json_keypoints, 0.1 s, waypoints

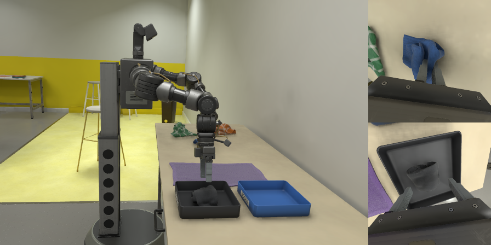R 318 -756 928, 0 -24 -97, 0 -97 24, 92. L 483 8 846, -5 38 -92, 13 -92 -38, 12. Base. Camera 56 -1819 1385, 15 96 -22, 99 -14 5
{"right": {"points": [317.3, -727.5, 1044.1, 317.6, -701.9, 914.1, 317.4, -810.8, 941.1]}, "left": {"points": [488.8, -37.8, 956.6, 485.1, -7.3, 839.4, 481.0, 22.3, 851.8]}, "base": [0.0, 0.0, 0.000]}

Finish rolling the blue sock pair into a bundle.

{"right": {"points": [322.4, -717.4, 1050.5, 322.3, -692.6, 920.6, 322.1, -800.5, 947.6]}, "left": {"points": [487.8, -26.3, 962.3, 484.9, -3.5, 843.8, 481.2, 21.7, 851.7]}, "base": [0.2, 0.0, 0.000]}
